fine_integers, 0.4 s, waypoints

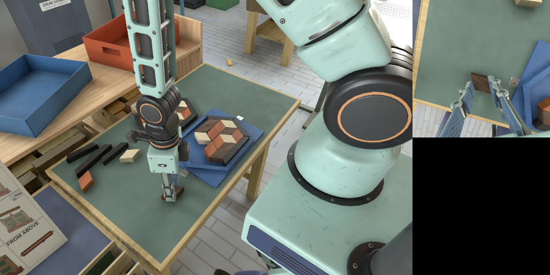R 345 83 746, 0 1 -100, 56 -83 0, 33. Base. Camera 28 350 1343, 43 -56 -71, -79 -61 0
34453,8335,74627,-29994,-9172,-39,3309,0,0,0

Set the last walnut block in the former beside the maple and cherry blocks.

34512,8129,76320,-29991,-9177,-50,2925,-2,4,1
